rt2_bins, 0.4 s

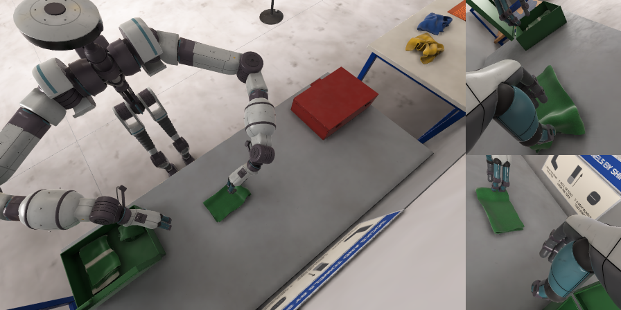R 672 -197 989, 3 3 -100, 77 64 4, 48, tips 22 24 153, 30 92 154, 6 93 154. L 719 200 898, 0 -7 -100, -2 100 -7, 45, tips 22 -25 153, 30 -91 155, 6 -91 155. Base. Camera 1030 34 1988, -38 20 -90, 59 80 -7

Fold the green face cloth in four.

0 128 128 128 128 128 128 151 128 128 128 128 128 128 128 128 128 128 132 129 128 128 128 158 128 128 128 128 128 128 128 128 128 128 128 128
